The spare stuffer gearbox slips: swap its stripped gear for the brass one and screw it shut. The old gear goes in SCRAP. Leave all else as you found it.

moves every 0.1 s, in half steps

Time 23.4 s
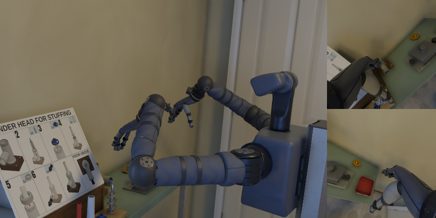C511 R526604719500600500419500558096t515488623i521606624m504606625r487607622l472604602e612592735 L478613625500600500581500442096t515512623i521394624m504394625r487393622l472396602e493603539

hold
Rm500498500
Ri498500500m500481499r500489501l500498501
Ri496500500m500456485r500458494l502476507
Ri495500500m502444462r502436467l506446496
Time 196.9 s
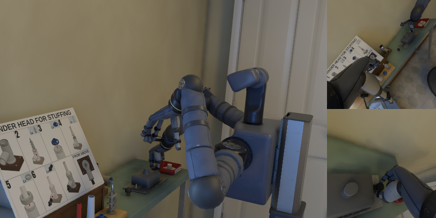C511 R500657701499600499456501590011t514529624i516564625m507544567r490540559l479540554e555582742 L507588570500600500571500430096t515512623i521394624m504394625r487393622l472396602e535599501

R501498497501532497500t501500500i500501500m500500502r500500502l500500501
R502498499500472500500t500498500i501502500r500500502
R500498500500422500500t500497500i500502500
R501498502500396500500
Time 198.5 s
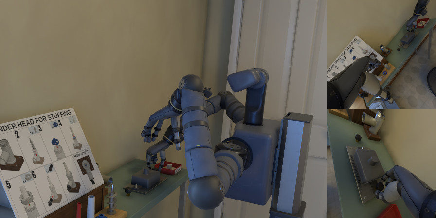C511 R500656701501600500402501479013t515527624i516566625m506543574r490541566l478539559e580581757 L507588570500600500572500430096t515512623i521394624m504394625r487393622l472396602e535600501

R499500503500580500500t502519494i503481493
R499500503500594500500t501514497i501486496m500500497r500500497
R498500501502604499500t500509498i500490497m500500497r500500497l501500498e419488456
R500498500502610499500t501511497i501488497m500500497l501500498
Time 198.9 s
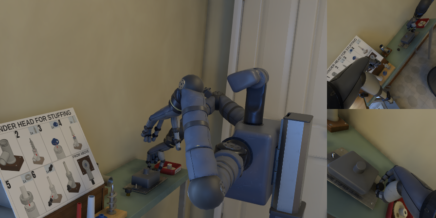C511 R500657701501600499410501543011t515529624i515565625m506543570r491541562l479539556e569581751 L507588570500600500572500430096t515512623i521394624m504394625r487393622l472396602e535600501

R501500502502614499500t501513496i502486496m500500497r499500497l500500498
R501500502502614499500t501515495i502484495m500500497r499500497l500500498
R503498501502588499500t501517495i502482494m500500497l500500498e440504448
R503498501502544499500t501515496i502484495m500500497r500501497l500501498
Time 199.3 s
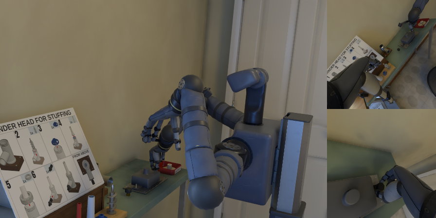C511 R500657701500600499466501594010t515529624i515565625m506543567r490540559l479540554e552581739 L507588570500600500572500430096t515512623i521394624m504394625r487393622l472396602e535600501

R504498500t502517495i503482494m500500497l500501498
Rm500501498
Rm500501498r500501499l500501499
R502498499500500500500t500516495m500501499r500501499l500501499
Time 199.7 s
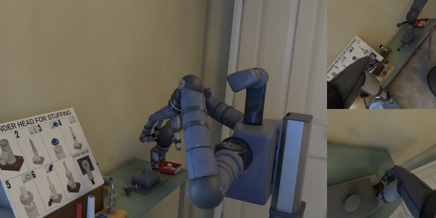C511 R500657701500600500471500596010t516529624i515565625m506544564r490541557l478541552e551581738 L507588570500600500571500430096t515512623i521394624m504394625r487393622l472396602e535600501

hold
hold
Rr500501499
Rt500510497i501489497
R502498499500496500500t500502500i500498500r500500501
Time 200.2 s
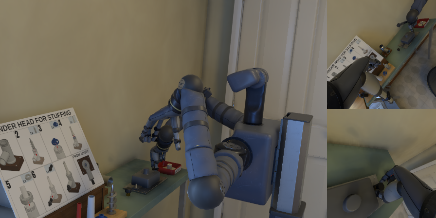C511 R500656701500600500471500596011t516529624i515565625m506545563r490543556l478542551e551581738 L507588570500600500571500430096t515512623i521394624m504394625r487393622l472396602e535600501

R502500499499478498500t500499500i500501500r500499501
R503500501497436499500t500498500i500502500
R503500501498402501500
R503500501499388503500
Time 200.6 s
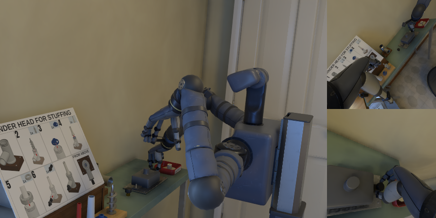C511 R500657701501600499428501570014t516527624i515568625m506545563r490542557l478542551e559580745 L507588570500600500571500430096t515512623i521394624m504394625r487393622l472396602e535600501

R503498501499386503500e594504563
R501498502498390501500
R500498500498396501500e575498536
R500500500499412503500
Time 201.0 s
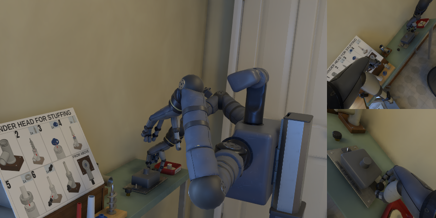C511 R500657701502600500400502500015t516527624i515568625m506545563r490542557l478542551e576581755 L507588570500600500571500430096t515512623i521394624m504394625r487393622l472396602e535600501

R500498500499428503500e533486509
R500498500498436501500
R498498501499452503500i500499500m500499511r500499509l501498509
Rt500507499i501492498m500499510r500499508l501498508
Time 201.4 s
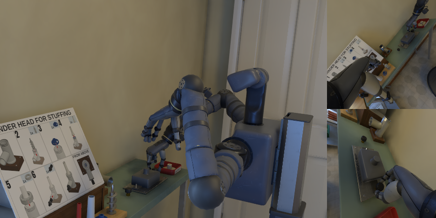C511 R500657701500600500408500461014t516527624i515567625m506543568r490540561l479540555e581579757 L507588570500600500571500430096t515512623i521394624m504394625r487393622l472396602e535600501

R500500500498510501500t500515497i502485496m500500505r500500504l500499504
R499500498499540498500t501519495i503481494m500500497r500500497l500500498e494508500
R499500498502560499500t501512497i502488497m500500497r500500497
R500500500501570502500t501507498i501494498m500500497r500500497l501501498
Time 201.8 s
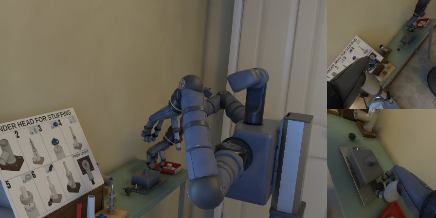C511 R500657701501600500400501491011t515528624i516565625m506543569r490541561l479540556e580580756 L507588570500600500572500430096t515512623i521394624m504394625r487393622l472396602e535600501

R500500500501584502500t502509498i501492498m500500497r500500497l501501498
R499500498502596499500t502512497i501489497l501501498e428492463
R497498499502606499500t503514496i502486496m500500497r500501497l500500498
R498500501502612499500t503516495i502484495m500500497l500500498
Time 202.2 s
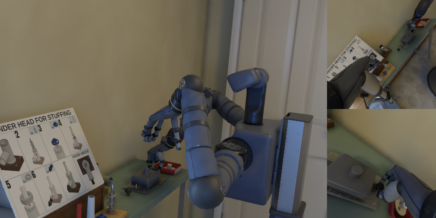C511 R500657701500600499419501559011t515529624i516565625m507543565r491541558l479541553e567580750 L507588570500600500572500430096t515512623i521394624m504394625r487393622l472396602e535600501

R500500500502614499500t503518494i502483494m500501498l500500498e411496433
R500498500502608499500t503514496i502486496
R499498498501570497500t500505499i501495499m500500501l500500501
R499498498501522497500t500499500i501501500r500500501
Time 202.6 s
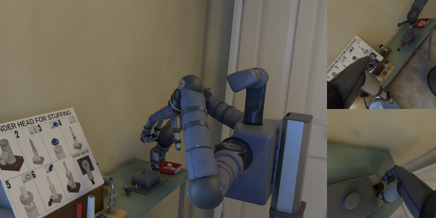C511 R500657701500600499469501595012t514529624i515566625m507544564r491542557l479541552e552580739 L507588570500600500571500430096t515512623i521394624m504394625r487393622l472396602e535600501

R502498499500462500500t500498500i500502500
R503500501500414500500
R503500501500392500500t500499500
R501500502500388500500e590498564
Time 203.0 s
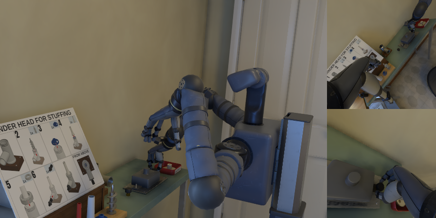C511 R500657701501600500420501560014t515527624i515568625m507544565r491542558l479541553e561580747 L507588570500600500571500430096t515512623i521394624m504394625r487393622l472396602e535600501

R500500500498390501500i500499500
R502498499498394501500
R502500499498406501500e564494529
R501500502498422501500
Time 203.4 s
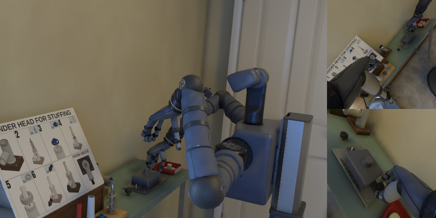C511 R500657701501600500400501491015t515526624i515567625m507544565r491542558l479541553e578580755 L507588570500600500572500430096t515512623i521394624m504394625r487393622l472396602e535600501

R498500501498434501500e524486506
R498498501499444503500t500504500i500501500m500500510r499499508l500498507
R498498501499468503500i500495499m500500509r499499507l500499506
R500500500498496501500t501512497i502489497m500500505r500500503l500500503
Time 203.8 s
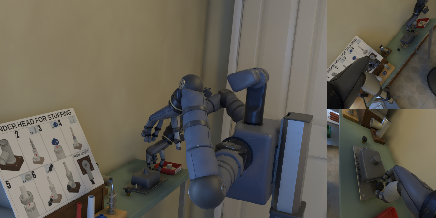C511 R500657701500600500408500461013t515527624i515566625m507543573r490540565l478539559e581578756 L507588570500600500571500430096t515512623i521394624m504394625r487393622l472396602e535599501

R501500497499530498500t502518494i503482494m500500497r500500497l501501497e497518503
R499500498501554497500t501515495i502485495m500500497r500500497l501501497e491528505
R500500500500566500500t503513496i502487496m500500497r500500497l501501498
R500498500501578502500t503515496i502486496m500500497r500500497l500500498
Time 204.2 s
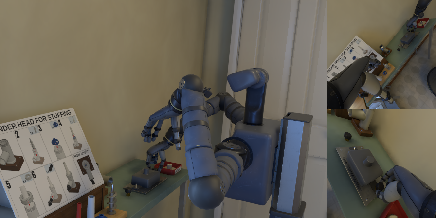C511 R500657701501600499400501499011t515529624i516565625m507543569r490541561l479540555e579582757 L507588570500600500572500430096t515512623i521394624m504394625r487393622l472396602e535600501

R500498500503594501500t503517495i502484495l500500498
R499498498502604499500i502483495m500500497r500501497l500500498e419488456
R497498499502610499500m500500497l500501498
R499498498502614499500m500500497r500501498l500501498
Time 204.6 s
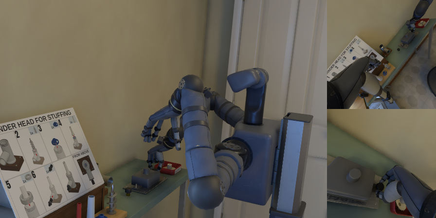C511 R500657701501600499420501561011t515529624i515565625m507543566r490541558l478541553e564581749 L507588570500600500572500430096t515512623i521394624m504394625r487393622l472396602e535600501

R500498500502614499500
R499498498502588499500t501509498i501491498
R499498498502544499500t500499500i500499500m500500502r500500501l500499501
R502498499502486499500t500498500i500501500m500500502e504490500
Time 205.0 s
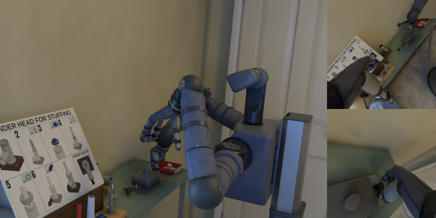C511 R500657701500600499468501595012t514528624i515566625m507543565r490542557l478541552e552583739 L507588570500600500571500430096t515512623i521394624m504394625r487393622l472396602e535600502

R502500499500432500500t501498500i500501500
R502500499500398500500
R503500501500388500500
R501498502500388500500i500499499
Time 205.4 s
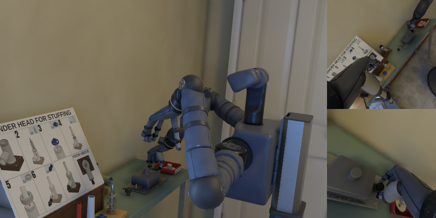C511 R500657701501600500413501549014t515527624i515567625m507543566r490542558l478540553e564581749 L507588570500600500571500430096t515512623i521394624m504394625r487393622l472396602e535600501

R500498500498392501500e587506549
R500500500498400501500e573496535
R501500502498416501500e549488518
R501500502498430501500
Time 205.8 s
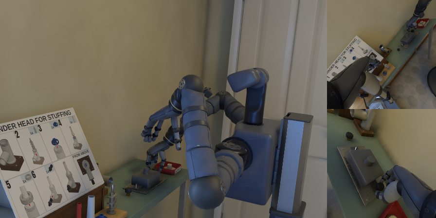C511 R500657701501600500401501483014t515526624i515567625m507543566r490542558l478540553e579581756 L507588570500600500572500430096t515512623i521394624m504394625r487393622l472396602e535600501

R500498500498438501500t500501501i500503501m499500508r500499507l501499507
R498498501499458503500t500504501r500499508
R498498501499486503500t500502501i500502501
R501500497500520500500t501507498i501494499m500501502r500500502l500500501
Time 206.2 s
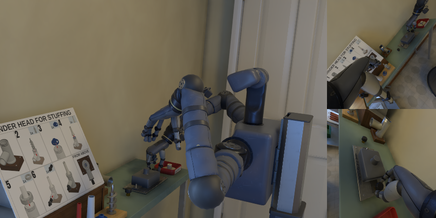C511 R500657701500600500407500462014t515528625i515569625m506543573r490540566l479539560e582581757 L507588571500600500571500430096t515512623i521394624m504394625r487393622l472396602e535600501

R500500496499550498500t501514496i502486497m500501498r500500497l500500497
R499500496500566500500t502519493i503480494m500500497l501500497
R497500499501578502500m500500497
R497500499502590499500t504520493i502482494m500500497r500500497l501501498
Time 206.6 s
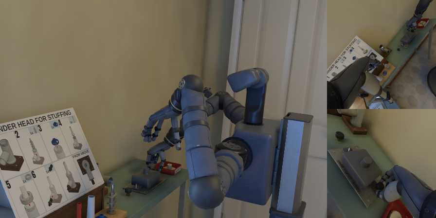C511 R500657701501600499401501512010t513530624i516565625m506543570r490540563l479539557e577581756 L507588570500600500571500430096t515512623i521394624m504394625r487393622l472396602e535600501

R497498499502602499500t504520494i502482494m500500497l500500498
R497498499502610499500m500500497r500500497l500500498e411490446
R497498499503614501500m500500497r500500497l500500498
R500498500503616501500
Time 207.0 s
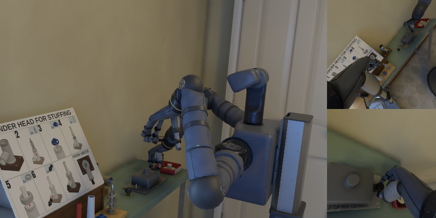C511 R500657701500600499439501580010t514530624i515565625m506544566r491540559l479540554e560580746 L507588570500600500572500430096t515512623i521394624m504394625r487393622l472396602e535600501

R500498500502598499500t504520494m500500497r500501497l500501498
R499498498502554499500
R499498498502518499500
Rt504519494m500501498r499501499l500501499
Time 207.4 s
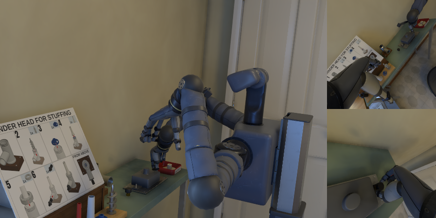C511 R500657701500600499470501595010t514530624i515566625m506544564r491541557l479540552e552582739 L507588570500600500571500430096t515512623i521394624m504394625r487393622l472396602e535600501

R500498500t503514496i502486496l500501499
Rt502508498i501492498r499501499l500501499
Rm500501500r500501499
hold
R501498502
hold
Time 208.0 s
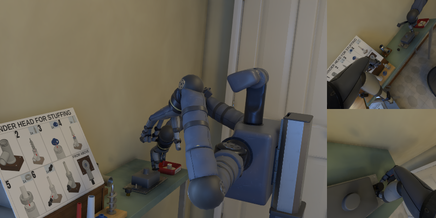C511 R500657701500600499470501595012t515529624i515566625m506545563r490542556l478542551e551582739 L507588570500600500571500430096t515512623i521394624m504394625r487393622l472396602e535600501

hold
Rt501508498i501493498
R498498501500490500500t500503499i500497499
R498498501500452500500t500499500i500501500e531484525
R500498500500412500500t500498500i500502500
